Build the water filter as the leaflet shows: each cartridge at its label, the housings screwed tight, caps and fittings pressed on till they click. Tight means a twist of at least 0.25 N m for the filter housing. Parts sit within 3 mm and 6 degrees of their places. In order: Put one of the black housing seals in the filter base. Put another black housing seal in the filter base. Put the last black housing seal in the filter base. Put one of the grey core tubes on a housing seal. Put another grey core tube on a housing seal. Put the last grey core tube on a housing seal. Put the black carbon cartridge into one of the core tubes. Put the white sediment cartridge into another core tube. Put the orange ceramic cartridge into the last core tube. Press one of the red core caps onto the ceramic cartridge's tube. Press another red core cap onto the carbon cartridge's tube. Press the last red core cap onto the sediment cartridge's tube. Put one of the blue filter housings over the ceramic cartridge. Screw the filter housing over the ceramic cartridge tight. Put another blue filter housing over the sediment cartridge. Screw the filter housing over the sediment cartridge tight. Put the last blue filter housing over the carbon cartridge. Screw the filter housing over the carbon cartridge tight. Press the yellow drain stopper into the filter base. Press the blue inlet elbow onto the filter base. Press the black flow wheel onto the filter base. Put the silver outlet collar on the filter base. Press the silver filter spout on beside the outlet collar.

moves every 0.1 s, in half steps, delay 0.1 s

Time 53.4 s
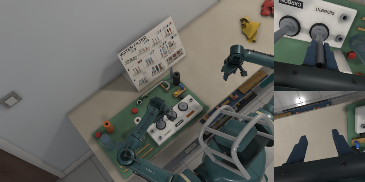C561 R582834445502600500422501438053e650801427 L484859397499600501422500437015e448807331

hold
R476506512502502502475 L500502500500500500513
R448514523502506502500
R420522537504508502500
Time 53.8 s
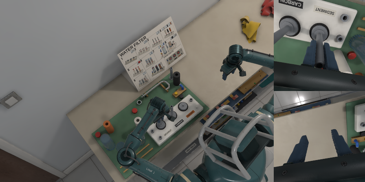C561 R579835446501600501421501438046e649801427 L485860397499600501422500437020e448807331

R403526545504508502500 L498496500
R395528547506510502500 L500474500
R393528549506510504500 L500446500
R393528549506510504500e406494529 L498416500e502454500
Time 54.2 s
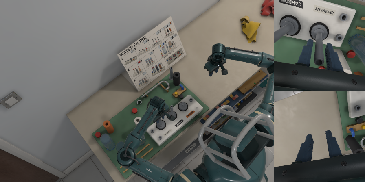C561 R559840455500600503417502444028e634800436 L484856397499600501422500437028e448807331

R395528549506510504500 L494402492e500444492
R393528549506510504500 L474414464e486458466
R393528549506510504500 L455442433e469482432
R391528549506510504500 L439470413e461496408
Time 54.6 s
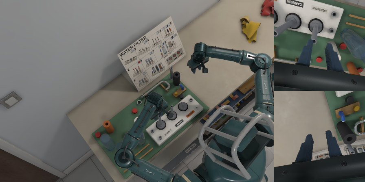C561 R538846465498600506413502450028e613800441 L481839392499600501422500437028e447797328

R393528549508510504500 L435486407e463502396
R395528549508510504500 L435492403
R397526547506510504500 L435492405
R414520539506508504500 L435494405
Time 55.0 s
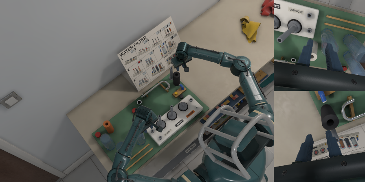C561 R516853475497599510410502456028e589802440 L468835372499600502422501437028e440797307

R436516529504506502500 L435494403
R466508518504504502500 L437494403
R488502508 L435494405
L435494405
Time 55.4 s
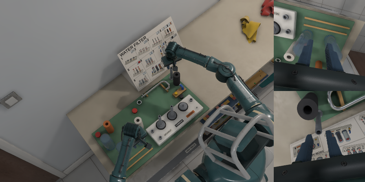C561 R504856479496599512408502460028e571803434 L454834352499600502422501437028e438800284

L439492409
L449494423
L461496444
L478498470498500500500
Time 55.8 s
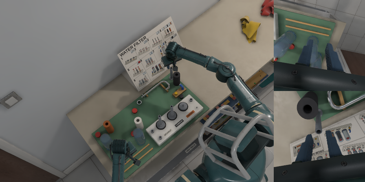C561 R505856480496599513408501460028e571803434 L443833335499600502422501437028e443803265

hold
hold
hold
R500520500 L500500500
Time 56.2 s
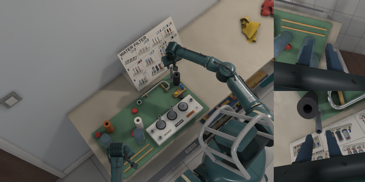C561 R505856480496599513408501460028e571803434 L441833333499600501422500437028e444803262

R500542502
R500564502
R498568502
R498564500500500502500
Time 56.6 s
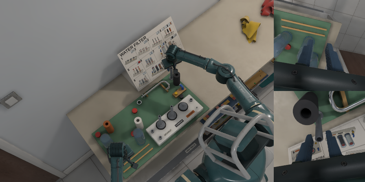C561 R505865480496599512408501460028e571807434 L441833333499600501422500437028e444803262

R500548500
R502528500
R500510500
hold
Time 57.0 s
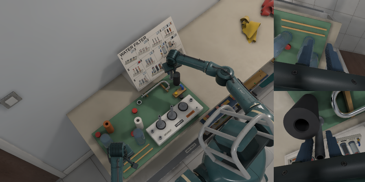C561 R505874480495599512408500460028e571813434 L441833333499600501422500437028e444803262

hold
R500498500500500500472
hold
R500500500
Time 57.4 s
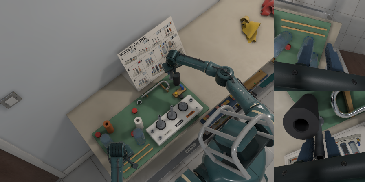C561 R504873480495599512408500460020e571813434 L441833333499600501422500437028e444803262

hold
R500496500
R500476500
R500448500500498500500e502468504
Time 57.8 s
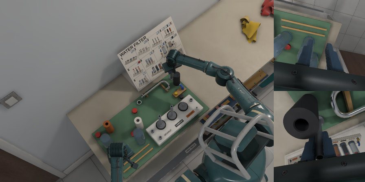C561 R504873480495599512408500460014e571813434 L441833333499600501422500437028e444803262

R500418500500494500500e502452502
R502400496498492500500
R504394482498492500500
R508404462500492500500 L500500500
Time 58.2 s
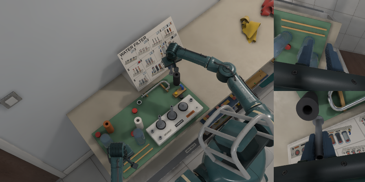C561 R505855480494599512410500456014e572805434 L441833333499600501422500437028e444804262

R517432434500490500500
R523460410500490500500
R527482394498490500500e564488519
R527492390498490498500e554490513
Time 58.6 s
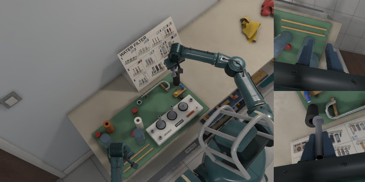C561 R508842465493599513413500450014e582798438 L441833333499600501422500437028e444804262

R527496390498490498500e542494509
R525496388498490500500e536500506
R527498388498490500500e526500504
R527506392498490498500e518496502
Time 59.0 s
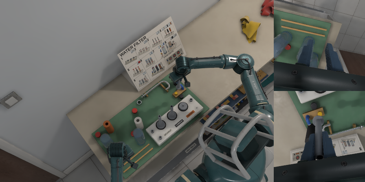C561 R514841442492599512417500444014e592797440 L441833333499600501422500437028e444803262

R523534408498490498500
R517562428498492500500
R509570456498494500500
R502560482498494500500
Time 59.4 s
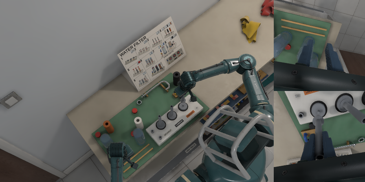C561 R519849425492599511421501439014e595799441 L441833333499600501422500437028e444803262

R500534496
R500514500
hold
hold
R500514500502500500500
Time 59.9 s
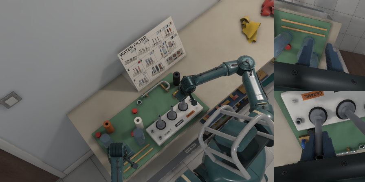C561 R519855424492599510422500437014e595803441 L441833333499600501422500437028e444803262

R500528500504500502500
R500534500
R500528502
R500516500
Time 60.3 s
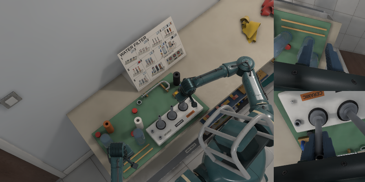C561 R519859424491599512422500437014e595805441 L441833333499600501422500437028e444803262

R500506500
hold
hold
R500502500500500500540
hold
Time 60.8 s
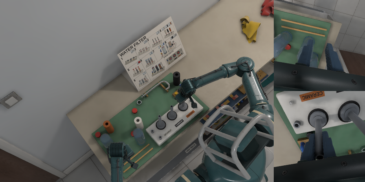C561 R519861424491599512422500437014e595806441 L441833333499600501422500437028e444803262

hold
hold
R500500500
hold
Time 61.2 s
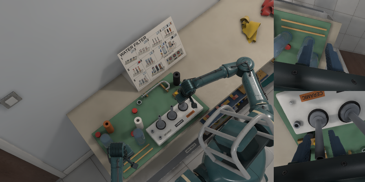C561 R519861424491599512422501437043e595806441 L441833333499600501422500437028e444803262

hold
hold
R500486500
R500460500
